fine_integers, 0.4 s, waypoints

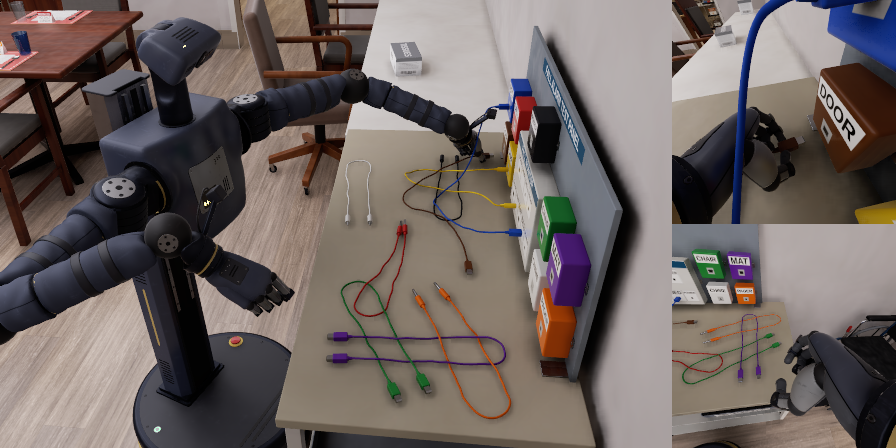R 440 -249 224, 3 50 -86, 100 -7 0, 14, tips 18 26 107, 18 67 108, 6 43 75, -10 40 67, -21 39 59. L 541 751 17, 44 24 -87, 47 -88 0, 4, tips 18 -33 107, 19 -60 109, 6 -43 67, -10 -40 60, -21 -39 54. Base. Camera 949 -910 941, -40 72 -57, 88 47 -4
44042,-24928,22375,-20007,-18597,-5350,1430,1750,2613,10658,1760,6742,10784,609,4344,7454,-988,4001,6658,-2129,3904,5916,54111,75088,1747,-28300,-7097,-7602,409,1763,-3257,10665,1907,-5983,10890,627,-4348,6731,-971,-4016,5989,-2107,-3941,5405,0,0,0

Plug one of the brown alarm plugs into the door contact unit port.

44079,-24874,22382,-20017,-18597,-5289,1431,1753,2591,10668,1672,6795,10779,607,4356,7507,-979,4036,6619,-2060,3899,5921,54617,75031,4563,-29114,-5456,-7328,0,1964,-4921,9740,2186,-4242,9791,627,-4348,6332,-969,-4126,5715,-2122,-4073,5128,4,0,-8
